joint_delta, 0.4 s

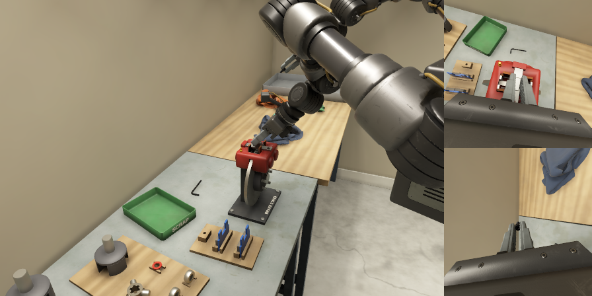R joints 130 25 -126 106 -50 -18 -132, 675 -196 411, 75 5 -66, -56 -47 -68, 11. L joints 117 -10 -128 107 -73 -16 47, 567 78 248, 62 25 -74, 38 -93 0, 11. Torso joints 794. Base. Camera -22 751 687, 66 -59 -46, -68 -74 -3

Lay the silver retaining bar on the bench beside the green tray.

R500500500500500500500489 L503494505511493503516489 B500500500
